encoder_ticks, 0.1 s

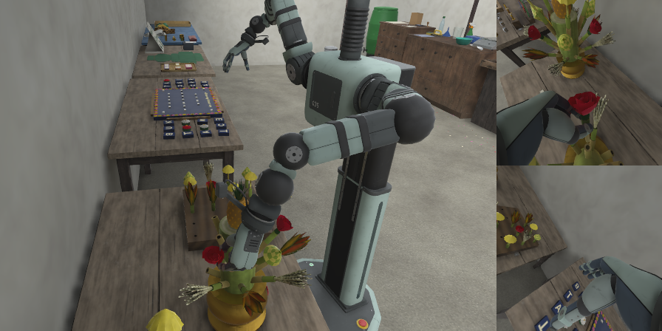R joints 168 23 -107 111 -73 -33 -55, 182 -546 1159, 0 0 -100, 100 0 0, 81, tips 13 -10 103, 18 89 104, 3 90 105, -11 90 102. L joints 112 51 54 79 50 -6 28, 608 340 999, 30 -63 -72, -30 -78 55, 1, tips 14 -29 104, 14 -48 105, 6 -37 53, -8 -37 47. Torso joints 797. Base. Camera 803 849 1513, -39 -79 -47, -90 43 3
3958,2315,834,3311,1217,1669,1421,81,13,-10,103,18,89,104,3,90,105,-11,90,102,3319,2625,2661,2949,2621,1977,2369,1,14,-29,104,14,-48,105,6,-37,53,-8,-37,47,797,0,0,2048

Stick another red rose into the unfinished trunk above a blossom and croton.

3958,2315,834,3311,1217,1669,1421,81,13,-10,103,18,89,104,3,90,105,-11,90,102,3316,2626,2658,2961,2617,1988,2369,0,13,-38,101,15,-40,102,6,-37,53,-8,-37,47,797,0,0,2048
